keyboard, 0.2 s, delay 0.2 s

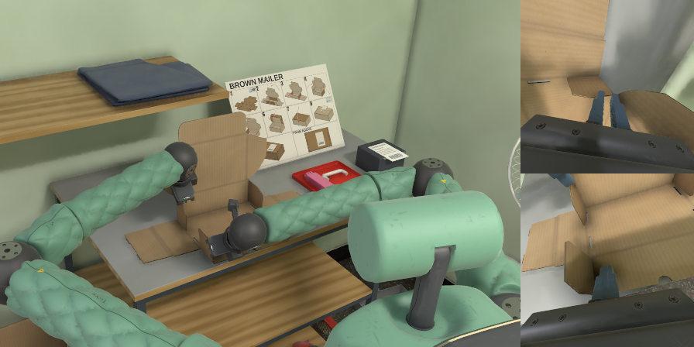R -61 953 1315, -35 70 62, 87 0 49, 0. L -179 884 1450, -8 85 53, -42 -51 75, 12. Base. Camera 972, 2 48 88, 100 -5 0

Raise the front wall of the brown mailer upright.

R> a4 r4 s24 L> d1
